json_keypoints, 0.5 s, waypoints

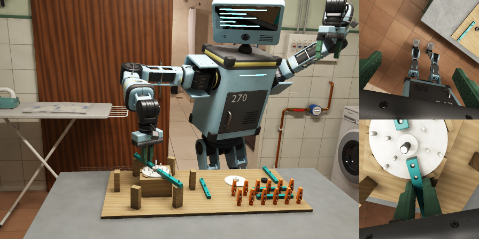R 279 -625 965, 0 0 -100, 15 -99 0, 13. L 404 154 1373, 0 0 -100, 0 -100 0, 110. Base. Camera 1293 -1052 1445, -84 47 -27, 47 88 4
{"right": {"points": [279.7, -624.8, 1084.6, 277.0, -608.5, 964.6, 281.9, -640.8, 964.5]}, "left": {"points": [403.9, 154.0, 1493.3, 404.2, 88.7, 1373.4, 403.9, 218.7, 1373.1]}, "base": [0.0, 0.0, 0.000]}

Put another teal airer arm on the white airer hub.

{"right": {"points": [279.8, -624.7, 1083.9, 276.1, -601.0, 964.0, 283.2, -648.2, 963.9]}, "left": {"points": [402.1, 154.1, 1493.2, 404.2, 88.8, 1373.4, 403.9, 218.8, 1373.1]}, "base": [0.0, 0.1, 0.000]}
